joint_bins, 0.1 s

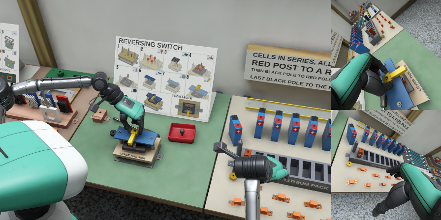R joints 73 65 -39 109 -113 89 -147, 535 -308 1069, 0 0 -100, 100 0 0, 96, tips 15 -12 123, 21 106 124, 4 106 125, -13 107 122, -28 104 102. L joints 119 64 -109 105 118 -53 -31, 501 175 976, -1 -3 -100, -43 90 -2, 10, tips 17 -29 124, 16 -62 126, 7 -45 63, -10 -43 56, -22 -42 51. Torso joints 224. Base. Camera -41 -550 1926, 50 52 -69, 68 -73 -5

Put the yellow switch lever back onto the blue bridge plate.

128 128 128 128 128 128 128 255 128 128 128 128 128 128 128 128 128 128 128 128 128 128 128 127 128 128 128 128 129 128 0 128 128 128 128 128 128 128 128 128 128 128 128 128 128 128 128 128 128 128
